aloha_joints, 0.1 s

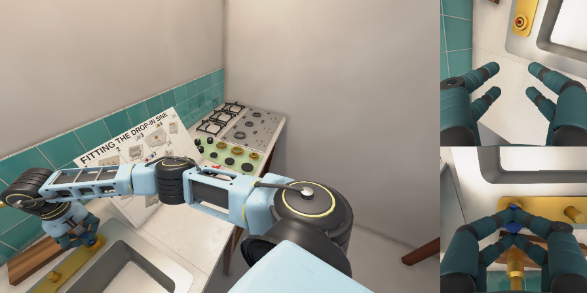R joints 73 2 -70 53 -114 94 130, 561 -11 952, -1 0 -100, -13 99 0, 0, tips 19 -7 128, 19 6 128, -19 6 127, -19 -6 128. L joints 96 75 -92 134 -111 79 -101, 454 253 1055, 46 2 -89, -85 -30 -44, 34, tips 18 25 131, 19 -25 131, -19 -25 131, -19 25 131. Torso joints 745. Base. Head -54 38. Camera 105 -68 1459, 46 -64 -61, -81 -59 0
[1.671, 1.301, -1.604, 2.333, -1.934, 1.380, -1.762, 0.31, 0.018, 0.025, 0.131, 0.019, -0.025, 0.131, -0.019, -0.025, 0.131, -0.019, 0.025, 0.131, 1.274, 0.036, -1.229, 0.931, -1.996, 1.648, 2.271, 0.00, 0.019, -0.007, 0.128, 0.019, 0.006, 0.128, -0.019, 0.006, 0.127, -0.019, -0.006, 0.128, 0.745, 0.000, 0.000, 0.000, -0.943, 0.656]

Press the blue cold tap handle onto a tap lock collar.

[1.671, 1.301, -1.604, 2.334, -1.934, 1.380, -1.762, 0.30, 0.019, 0.025, 0.132, 0.019, -0.025, 0.131, -0.019, -0.025, 0.131, -0.019, 0.025, 0.131, 1.272, 0.037, -1.227, 0.928, -1.991, 1.645, 2.259, 0.23, 0.019, -0.024, 0.131, 0.019, 0.023, 0.131, -0.019, 0.024, 0.131, -0.019, -0.023, 0.131, 0.745, 0.000, 0.000, 0.000, -0.940, 0.656]
